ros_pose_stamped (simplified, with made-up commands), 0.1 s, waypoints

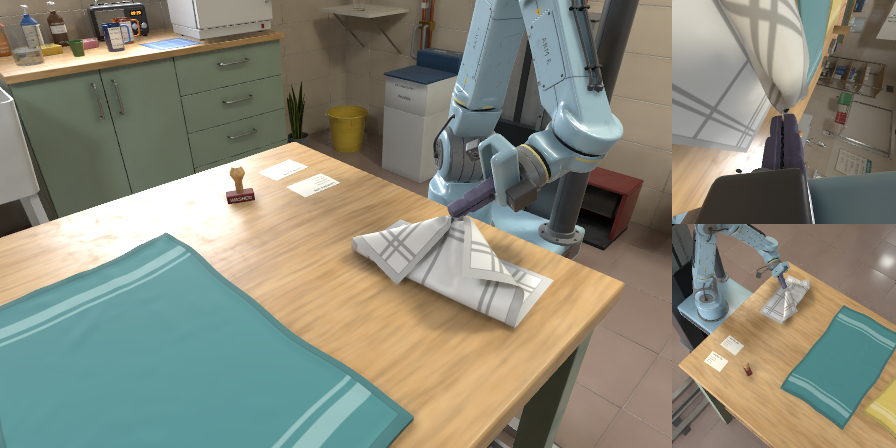R 391 202 92, 80 -40 -45, 51 6 86, 1. Base. Camera 896 511 415, -57 -64 -52, -74 68 -2
pose: {position: {x: 0.3913, y: 0.2015, z: 0.0917}, orientation: {x: 0.654, y: 0.546, z: 0.209, w: 0.481}}
gripper: {position: 0.0008}
base: {forward: 0.0000, left: 0.0000, turn_left: 0.000}

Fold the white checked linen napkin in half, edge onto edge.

pose: {position: {x: 0.3631, y: 0.2003, z: 0.0617}, orientation: {x: 0.654, y: 0.544, z: 0.208, w: 0.483}}
gripper: {position: 0.0000}
